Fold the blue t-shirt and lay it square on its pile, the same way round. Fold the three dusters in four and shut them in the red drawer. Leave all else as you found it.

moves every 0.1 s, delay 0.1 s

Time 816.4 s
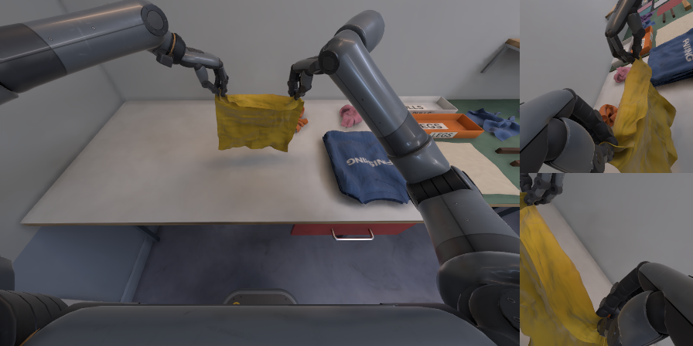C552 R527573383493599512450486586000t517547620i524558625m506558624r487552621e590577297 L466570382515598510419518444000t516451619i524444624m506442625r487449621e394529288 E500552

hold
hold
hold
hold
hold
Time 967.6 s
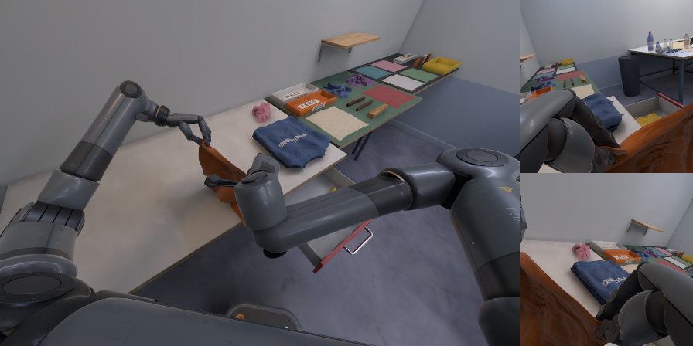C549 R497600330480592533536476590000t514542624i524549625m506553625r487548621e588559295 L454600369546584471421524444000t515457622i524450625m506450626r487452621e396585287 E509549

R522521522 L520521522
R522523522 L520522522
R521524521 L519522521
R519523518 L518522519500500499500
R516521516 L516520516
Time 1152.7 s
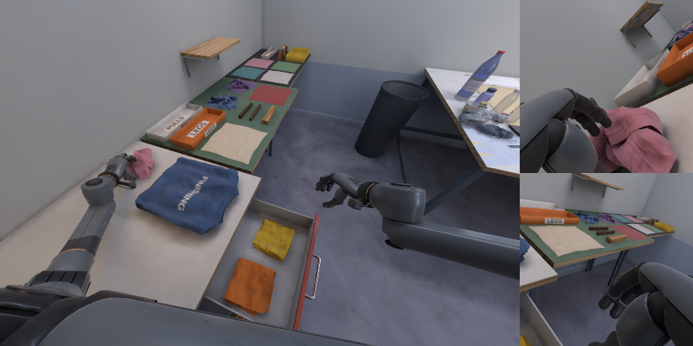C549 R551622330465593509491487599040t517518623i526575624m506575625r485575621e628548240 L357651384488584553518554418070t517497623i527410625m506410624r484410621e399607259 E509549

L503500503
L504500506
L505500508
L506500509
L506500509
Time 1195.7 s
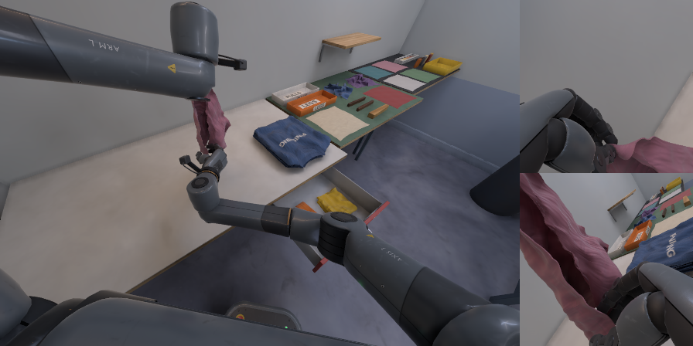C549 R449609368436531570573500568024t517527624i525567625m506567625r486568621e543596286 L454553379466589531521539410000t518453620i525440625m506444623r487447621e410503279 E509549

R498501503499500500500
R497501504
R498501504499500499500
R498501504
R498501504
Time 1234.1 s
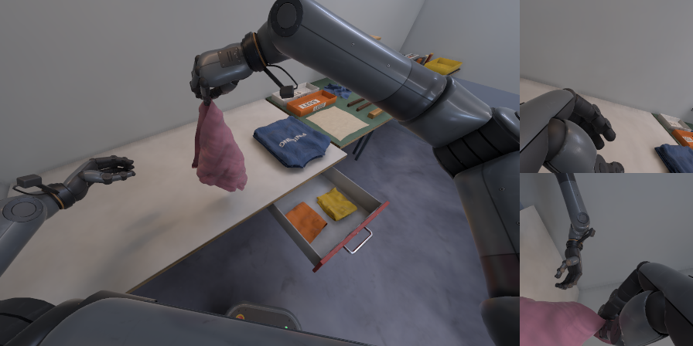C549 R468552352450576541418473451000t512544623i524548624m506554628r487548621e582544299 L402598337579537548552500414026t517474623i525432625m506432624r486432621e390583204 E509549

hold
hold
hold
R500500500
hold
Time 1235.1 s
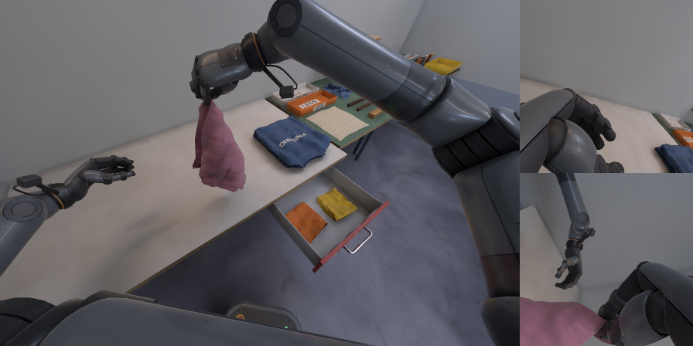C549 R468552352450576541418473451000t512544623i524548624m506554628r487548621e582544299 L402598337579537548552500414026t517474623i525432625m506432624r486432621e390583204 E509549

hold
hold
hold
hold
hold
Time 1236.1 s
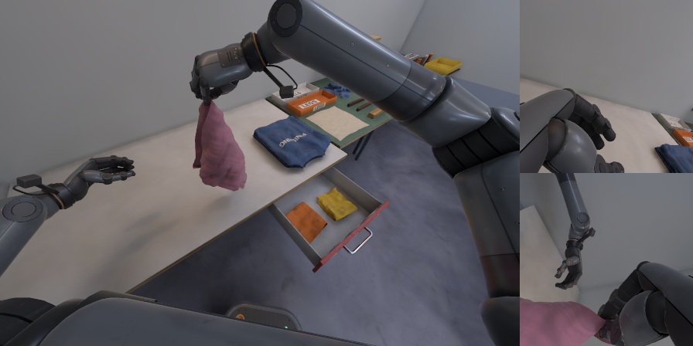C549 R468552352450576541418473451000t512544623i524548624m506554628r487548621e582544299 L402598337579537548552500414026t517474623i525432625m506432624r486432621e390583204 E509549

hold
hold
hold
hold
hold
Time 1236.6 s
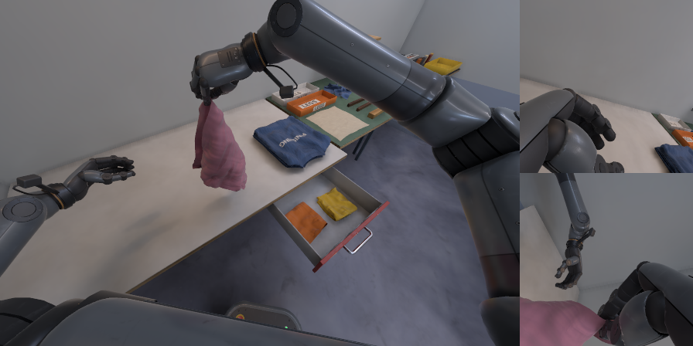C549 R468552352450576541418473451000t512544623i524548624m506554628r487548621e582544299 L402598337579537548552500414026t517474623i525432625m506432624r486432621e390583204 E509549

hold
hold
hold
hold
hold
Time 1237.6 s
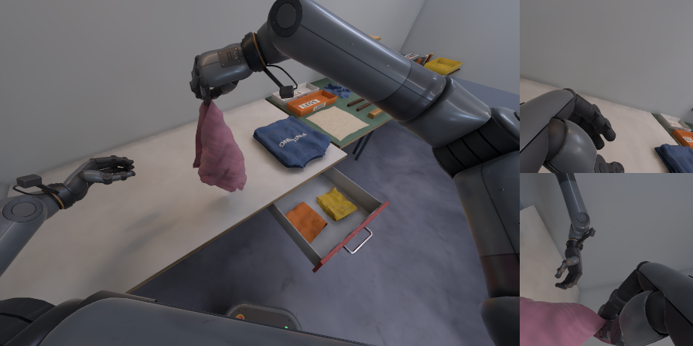C549 R468552352450576541418473451000t512544623i524548624m506554628r487548621e582544299 L404599338579537548552500414025t517474623i525432625m506432624r486432621e389583204 E509549

L540507512t500499500i500501500m500501500
L538507512500499500500t500495499i500503500m500501500e506522511
L534507511t501489497i500506499m500503499e515535512
L530507511t500499500i500501500m500501500e519537513
L528506510t499505502i500497501
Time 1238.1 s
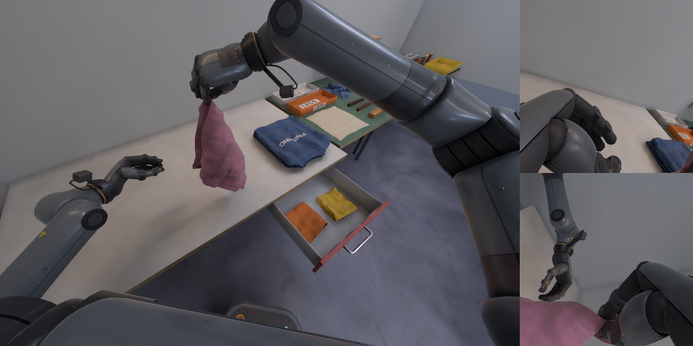C549 R468552352450576541418473451000t512544623i524548624m506554628r487548621e582544299 L422602344579537548552500414012t518465622i525438624m506435624r486434621e391590209 E509549

L526507510
L523507510i500498500
L521507509t500502500
L519507509
L518508509
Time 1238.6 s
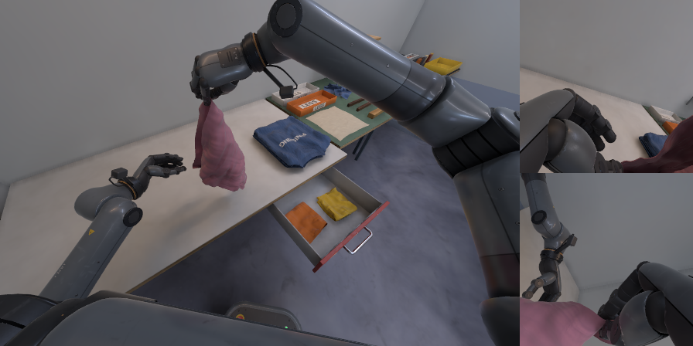C549 R468552352450576541417473451000t512544623i524548624m506554628r487548621e582544299 L436606349580537548551500414022t517472624i525434624m506434624r486434621e400605216 E509549

L516508510
L514508510
L512507509
L509507508500499500500
L505504505
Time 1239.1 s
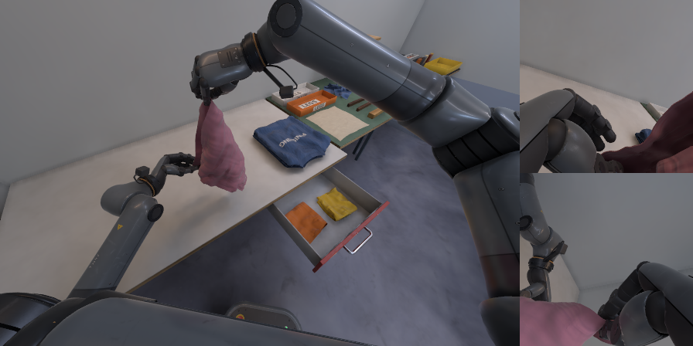C549 R468552352450576541417473451000t512544623i524548624m506554628r487548621e582544299 L444610354580537548551500414022t517473624i525434624m506434624r486434621e407612222 E509549

L502501501
hold
hold
L500500500
hold
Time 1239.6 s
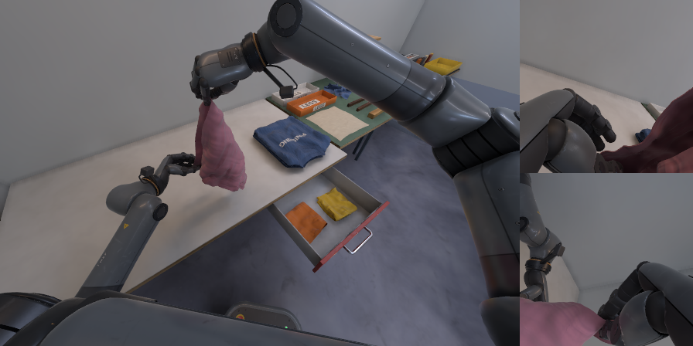C549 R468552352450576541418473451000t512544623i524548624m506554628r487548621e582544299 L445611355579537548552500415022t517473624i525434624m506434624r486434621e409614223 E509549

hold
hold
hold
hold
hold
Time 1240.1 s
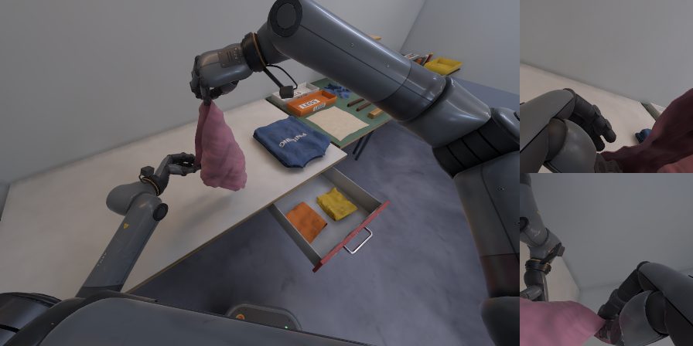C549 R468552352450576541418473451000t512544623i524548624m506554628r487548621e582544299 L445611355579537548552500415022t517473624i525434624m506434624r486434621e409614223 E509549

hold
Lt500494500i500504500m500504500r500505500
hold
Lt500494500i500504500m500504500r500505500
Lt500495500i500504500m500504500r500505500
Lt500495500i500504500m500504500r500505500
Lt500495500i500505500m500505500r500506500
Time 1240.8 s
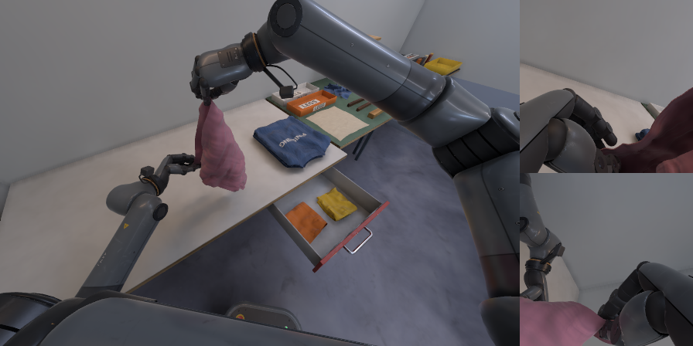C549 R468552352450576541418473451000t512544623i524548624m506554628r487548621e582544299 L445611355579537548552500415009t517465624i525440625m506440624r486441621e409614223 E509549

Lt500495500i500505500m500505500r500506500
Lt500495500i500505500m500505500r500505500
Lt500495500i500505500m500505500r501506500
Lt500494500i499506500m500505500r500505500
Lt500493499i499507499m500506500
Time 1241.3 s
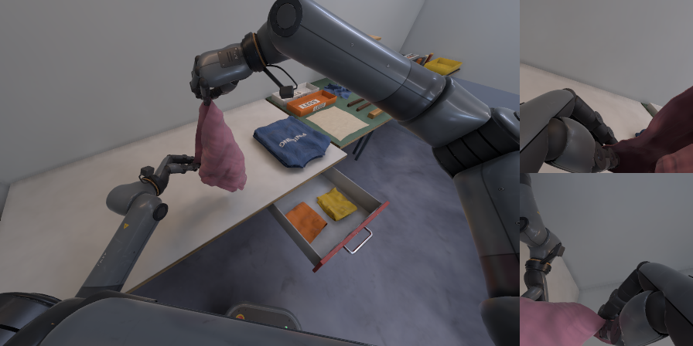C549 R468552352450576541418473451000t512544623i524548624m506554628r487548621e582544299 L445611355579537548552500415000t516461625i524445626m506446625r487450621e409614223 E509549

Lt501493498i500505499m500502499
Lt503478492i499513495m500507496
Lt505463484i498520491m500511494
Lt507455476i498526487m500514492
Lt508456477
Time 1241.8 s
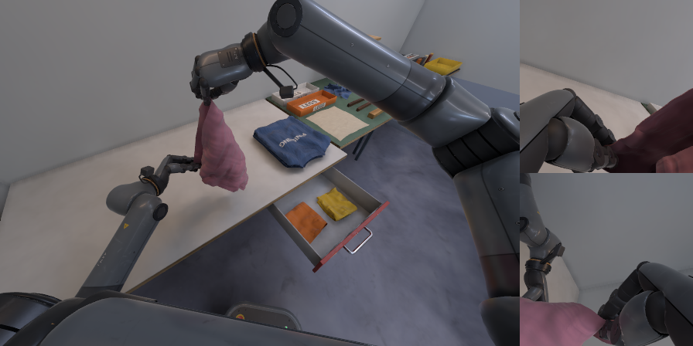C549 R468552352450576541418473451000t512544623i524548624m506554628r487548621e582544299 L445611355579537548552500415000t515459625i524446626m506447626r487452621e409614223 E509549

hold
Lm500515492
Lt509459478
hold
hold
hold
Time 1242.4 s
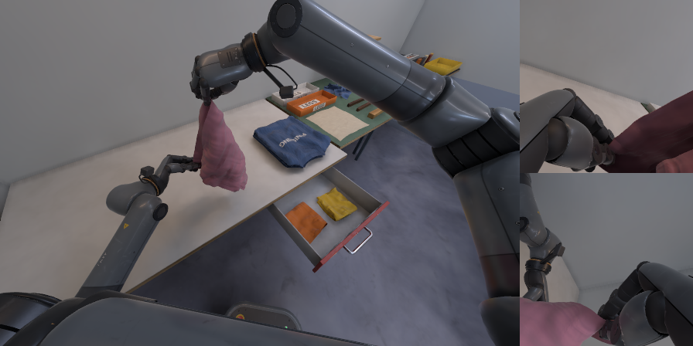C549 R468552352450576541418473451000t512544623i524548624m506554628r487548621e582544299 L445611355579537548552500415000t513455624i524448625m506445626r487452621e409614223 E509549

hold
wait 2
R504499497502500501500 L499496502500505503500
R508499495504499500500 L499491505500510506500
R510499494504499500500 L499489507499511508500
R509500494504499500500 L499489507499511508500
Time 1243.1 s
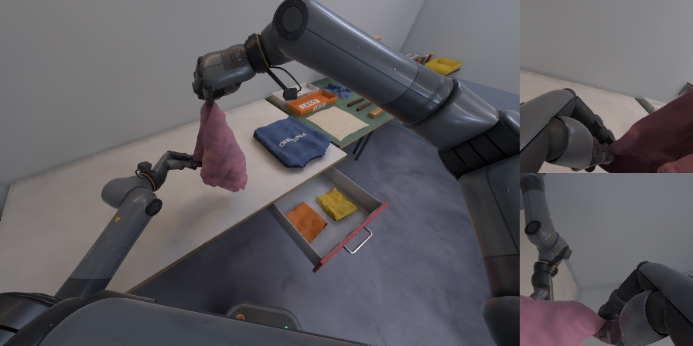C549 R470552351449574544418474449000t512544623i524548624m506554628r487548621e584544298 L444609356581542541544503410000t512454623i524449625m506444626r487452621e401610226 E509549

R509500495504499500500 L499489507500512507500
R510500495504499500500 L499487508500512507500
R510500494504499500500 L499488508499512508500
R510500494504499499500e511498493 L500487508500511508500e477465523
R509501495505499499500e511497493 L500486509501512508500e482468523
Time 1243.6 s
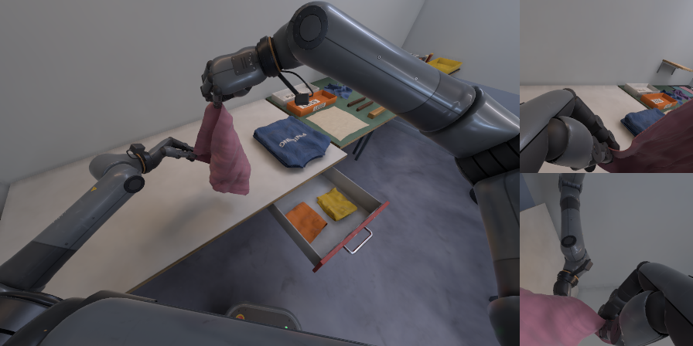C549 R476552347449571549419479445000t512544623i524548624m506554628r487548621e591545294 L443603360581555521521507402000t512453623i524450625m506443627r487452621e382589240 E509549

R509501494506499500500 L500485510502513509500e487472524
R509501495506499500500 L500485512503513509500e491476525
R509501495505499500500 L500484513503513509500e496483526
R509501495505499500500 L501484513503513509500e499488526
R509501495506499500500 L502484513503513509500
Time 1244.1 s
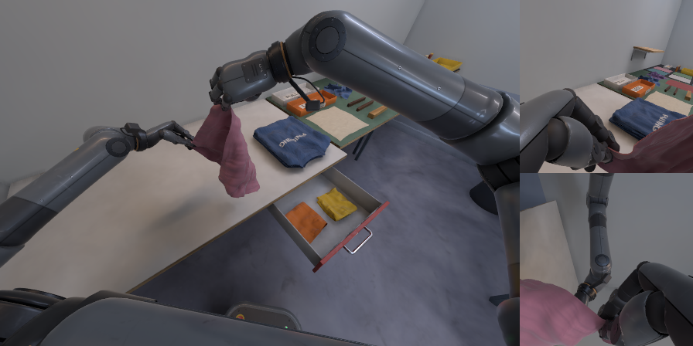C549 R480552345448565555420485442000t512544623i524548624m506554628r487548621e597546290 L443595367574567506495513401000t512452623i524450625m506443627r487452621e378578254 E509549

R509501495506499500500 L502484513503513509500
R509502495506499499500 L502484512504512509500
R509504495506499499500 L503484511505511509500t510464480
R509505494505498500500 L504484511506511509500
R509506495505498500500 L505483512507511509500
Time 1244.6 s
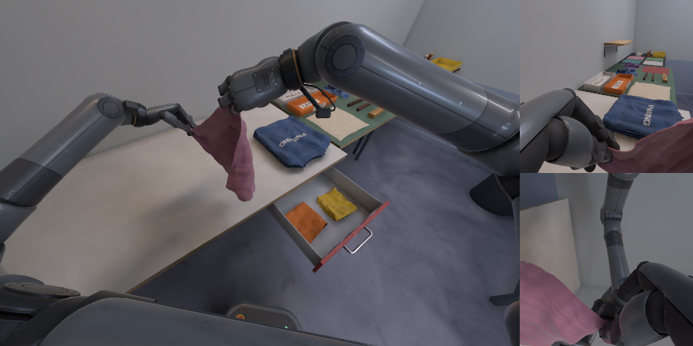C549 R485553343447560561421491440000t512544622i524548624m506554628r487548621e601547287 L444588372563578497473517405000t512452623i524450625m506443627r487452621e380574266 E509549

R510508495506499500500 L507484512507511508500
R510511495506499500500 L508485511506510508500
R509512495506498500500 L508486510506510509500
R509512495506498501500 L508487509507510509500
R509513495506498500500 L509490507507510508500
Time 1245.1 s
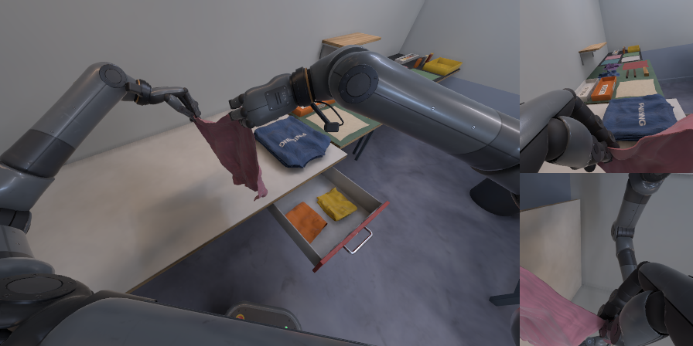C549 R489558340445553565423498436000t512544622i524548624m506554628r487548621e607551282 L447580379548588495452522415000t512452623i524450625m506442627r487452621e384571279 E509549

R509514495505499500500e509504489 L510493505507509507500
R509514495505499500500 L510494503506508505500
R509515495505499499500 L510495502506507505500
R509516495505499499500 L510495501507506505500
R509518495505498500500 L511496500507506505500
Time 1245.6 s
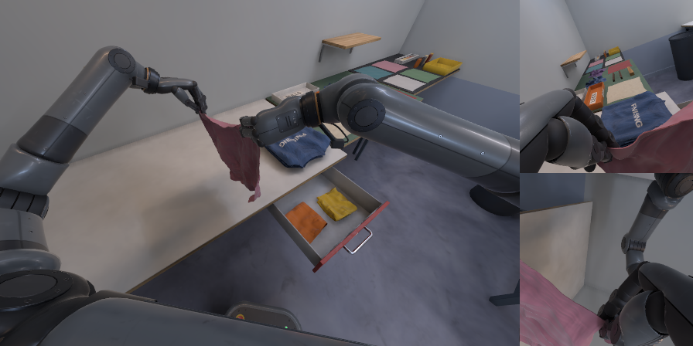C549 R494566338444546569424504435000t511544622i524548624m506554628r487548621e612554276 L452577381537593499437525427000t512452623i524450625m506442627r487452621e388569286 E509549

R509519495505498500500 L511497500506507505500
R509520495505499499500 L512498499506507505500i498522489
R509519495504499499500 L511498498506506504500
R506512497 L507499498504504503500
hold
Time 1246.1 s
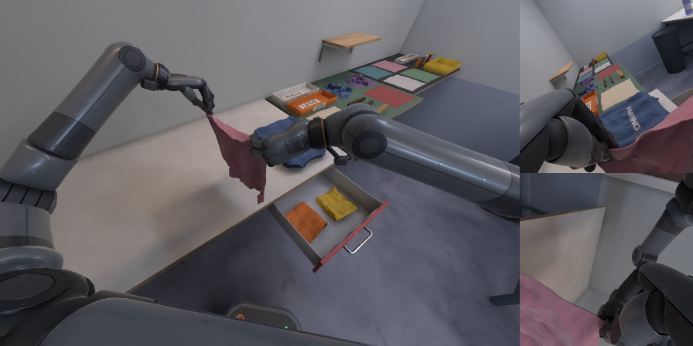C549 R499576335442541571426510434000t511544622i524548624m506554628r487548621e616560269 L458575381529596506426526438000t512451622i524450625m506442627r487452621e390569289 E509549

hold
hold
hold
hold
R500500499501500500500
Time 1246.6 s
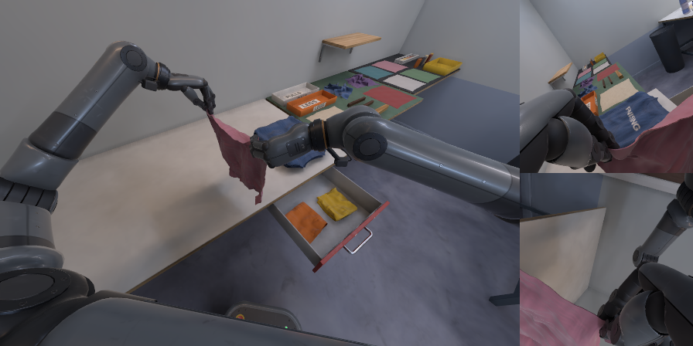C549 R499576335442541571426510433000t511544622i524548624m506554628r487548621e617560269 L458575381529596506426526438000t512451622i524450625m506442627r487452621e390569289 E509549

hold
hold
hold
hold
hold
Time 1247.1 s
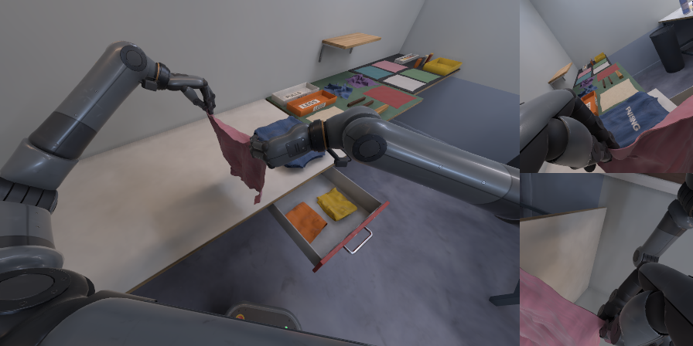C549 R499576335442540571426511434000t511544622i524548624m506554628r487548621e617560269 L458575381529596506426526438000t512451622i524450625m506442627r487452621e390569289 E509549

hold
hold
hold
hold
hold
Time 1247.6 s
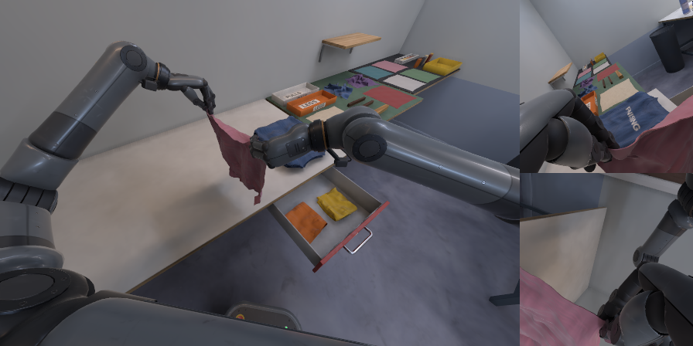C549 R499576335442540571426511434000t511544622i524548624m506554628r487548621e617560269 L458575381529596506426526438000t512451622i524450625m506442627r487452621e390569289 E509549

hold
hold
hold
hold
hold
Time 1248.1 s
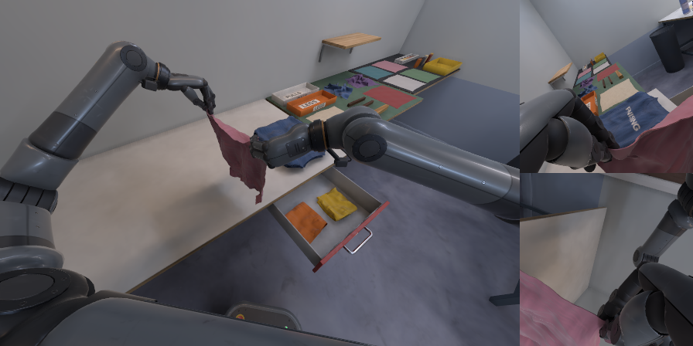C549 R499576335442540571426511434000t511544622i524548624m506554628r487548621e617560269 L458575381529596506426526438000t512451622i524450625m506442627r487452621e390569289 E509549

hold
hold
hold
hold
hold
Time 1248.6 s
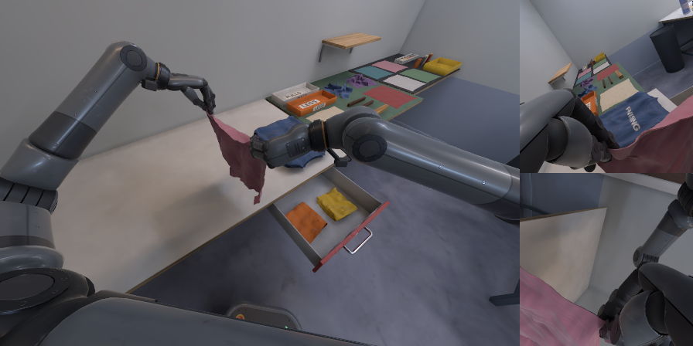C549 R499576335442540571426511434000t511544622i524548624m506554628r487548621e617560269 L458575381529596506426526438000t512451622i524450625m506442627r487452621e390569289 E509549

R494501495501500500500 L494501495
R488502489502500500500e500495502 L487502490501500501500
R485504486503500499500 L484503487
R485505486503499499500 L484504487502499501500
R485506487503499499500 L485506488
R486507487 L485507488501500501500
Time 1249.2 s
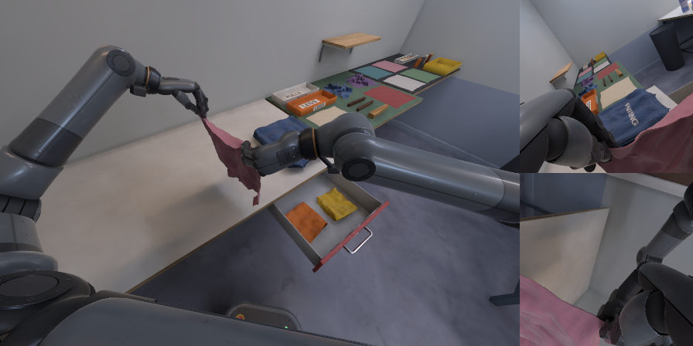C549 R494577330442538572426514434000t511545622i524548624m506554628r487548621e616559270 L452577376528596508426527438000t512451622i524450625m506442627r487452621e386569283 E509549

R485508486501500500500 L484509487
R484510485 L483510485e489497479
R484511485 L485511486e491499481
R488512489 L488512489
R496514496 L496513496
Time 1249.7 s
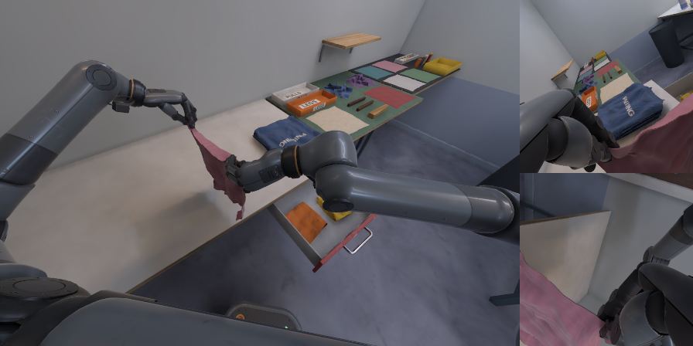C549 R485582323442537573427516434000t511545622i524548624m506554628r487548621e612565274 L443582369527596509426527438000t512451622i524450625m506442627r487452621e381569272 E509549

R504514503 L503513503
R509514507 L508514508
R512514510 L511515510
R513515512 L513515511
R514516512 L515515513
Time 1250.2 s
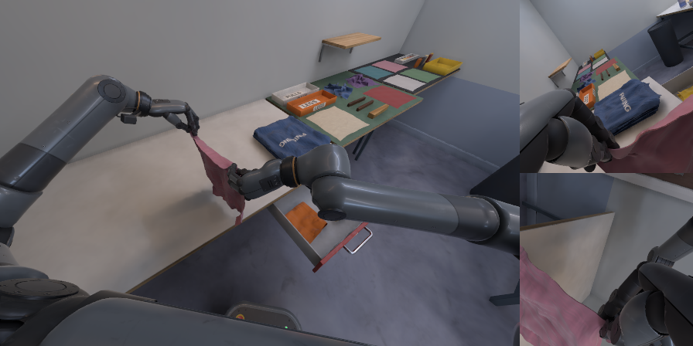C549 R487590324442537573427515434000t511545622i524548624m506554628r487548621e613567272 L444589370527596509426526438000t512451622i524450625m506442627r487452621e381572272 E509549

R517517515 L517517516
R520518517 L519518517
R522519519 L521519519
R522519519 L522518520
R520517518 L520517518
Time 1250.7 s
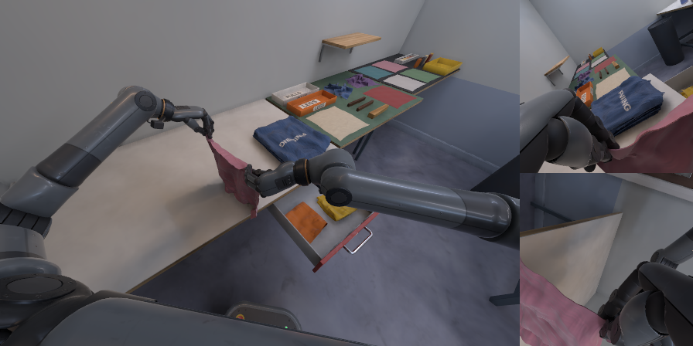C549 R496599333442537573427515434000t511545622i524548624m506554628r487548621e616564269 L454599379527596508426526438000t512451622i524450625m506442627r487452621e388577281 E509549

R518516516 L517516515
R516515513500500500500 L515515513500499501500
R515514512 L514514513
R514515512499500501500 L514514513
R514516512e498511497 L514515513500500500500
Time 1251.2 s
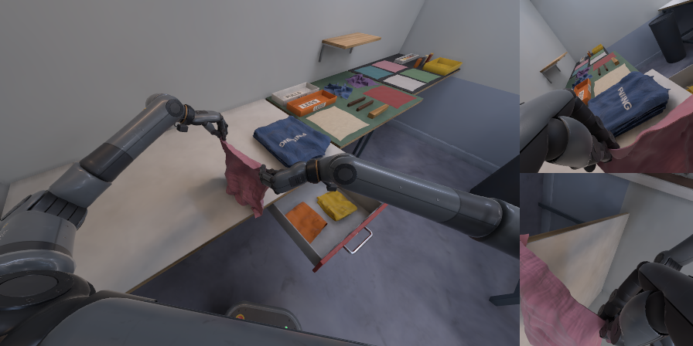C549 R506608341442537573427515434000t511545622i524548624m506554628r487548621e616570266 L463608387526596508426525438000t512451622i524450625m506442627r487452621e396581290 E509549

R515516513e498509498 L514516512
R514516513e497511498 L514517512
R514518512e497511498 L514517512
R514518512 L514518512
R514518512 L514518512
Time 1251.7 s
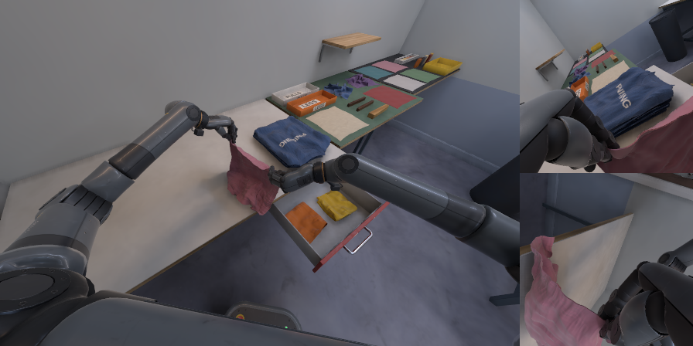C549 R513617348442537572427514434000t511545622i524548624m506554628r487548621e615576264 L471617394526596508426525438000t512451622i524450625m506442627r487452621e404585296 E509549

R513518511 L513518511
R508511506 L508511507
hold
hold
hold
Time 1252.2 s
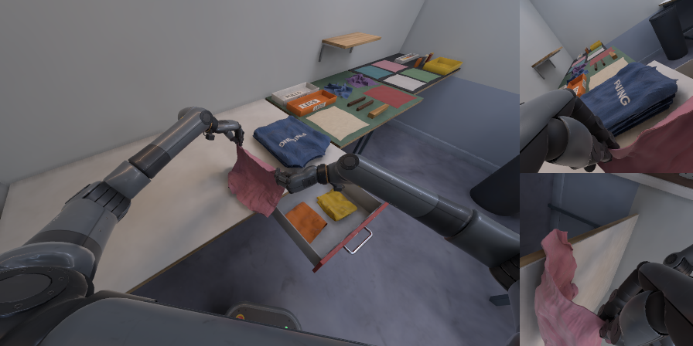C549 R518624352441537572427514433000t511545622i524548624m506554628r487548621e612581264 L476624398525596508426525438000t512451622i524450625m506442627r487452621e411587299 E509549

R500500500
hold
L500500501
hold
hold
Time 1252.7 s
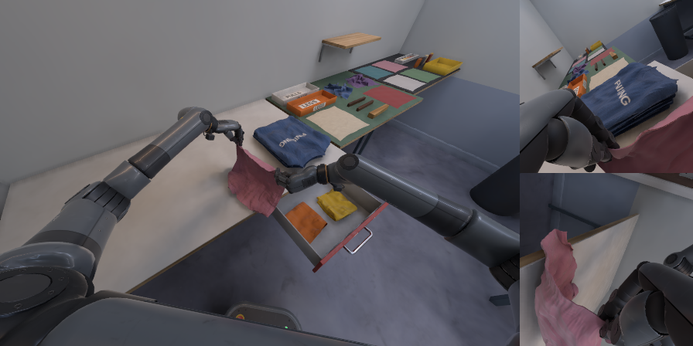C549 R518624352442537572427514434000t511545622i524548624m506554628r487548621e613581264 L476624399525596508426525438000t512451622i524450625m506442627r487452621e411587299 E509549

R496479495 L495479496
R491459491e510476501 L491459492
R488453488e510472502 L487452488
R487457487e507476502 L486457488
R487460489e505480502 L486460489
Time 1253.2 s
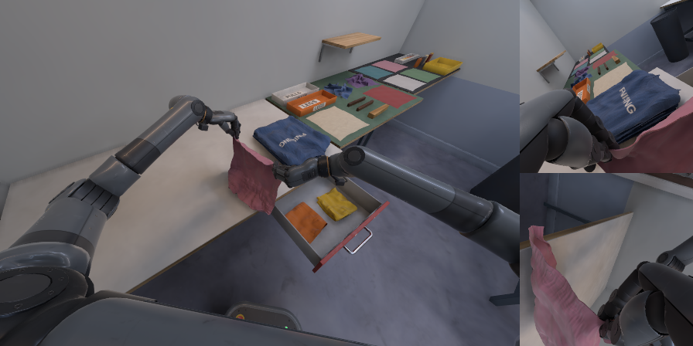C549 R515611349442537572426514434000t511545622i524548624m506554628r487548621e616573265 L473610396526596508426525438000t512451622i524450625m506442627r487452621e406583298 E509549

R486463491e504480503 L486463490
R485466491e502481505 L485465490
R484468490e501483505 L484468490
R482472489e500483506 L482472489
R480476489 L479477489500501501500
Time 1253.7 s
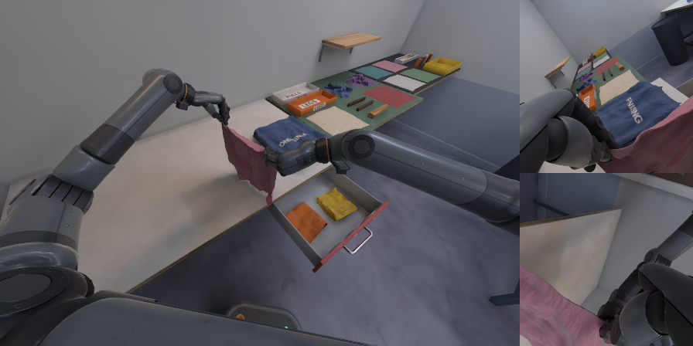C549 R507591344442537572426514434000t511545622i524548624m506554628r487548621e617562267 L465591390526596508426525437000t512451622i524450625m506442627r487452621e398575295 E509549

R474482490 L475482490
R469486490 L469485491
R464488491 L464488491
R459489491 L460490491e485491484
R458492491 L458492492e486491484
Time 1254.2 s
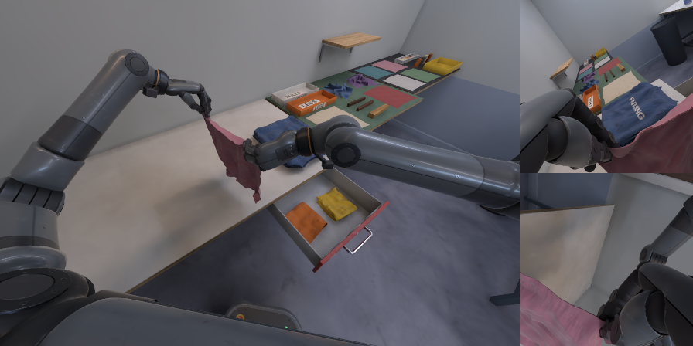C549 R492582339442537572426514434000t511545622i524548624m506554628r487548621e613555275 L450581385525596508426525438000t512451622i524450625m506442627r487452621e391571289 E509549

R458495491 L458495492e488493485
R460497492 L460499492e490496486
R462499493 L462503493e491497486
R462501494 L463507494
R462501495 L462509494
